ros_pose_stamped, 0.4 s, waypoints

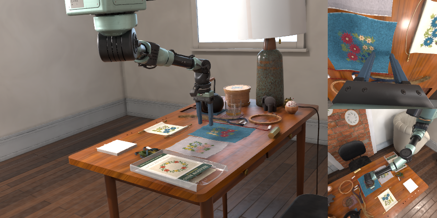R 622 94 775, 5 0 -100, 1 100 0, 43. Camera -685 -755 1254, 75 61 -25, 62 -78 -8
pose: {position: {x: 0.6221, y: 0.0942, z: 0.7745}, orientation: {x: 0.005, y: 1.000, z: 0.001, w: 0.025}}
gripper: {position: 0.0432}

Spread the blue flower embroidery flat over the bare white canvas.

pose: {position: {x: 0.6231, y: 0.0925, z: 0.7527}, orientation: {x: 0.005, y: 1.000, z: 0.001, w: 0.026}}
gripper: {position: 0.0324}
